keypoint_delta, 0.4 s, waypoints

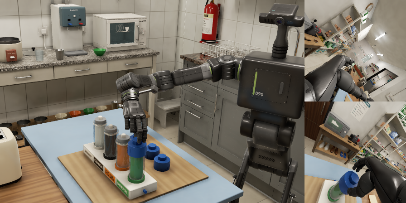R -24 564 1131, 7 96 -27, 25 -28 -93, 57, tips 12 6 124, 24 77 126, 6 78 125, -10 40 66, -21 39 59. L 495 374 958, -96 -16 22, 21 5 98, 96, tips 15 12 123, 21 -106 124, 4 -106 125, -13 -107 122, -28 -104 102. Base. Camera 1610, 1 35 94, 100 -4 0

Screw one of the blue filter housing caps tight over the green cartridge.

R503500464484488556481530569t503510500i500500500m500500500r500500500l500500500 L501500499500500501500500501 B500500500
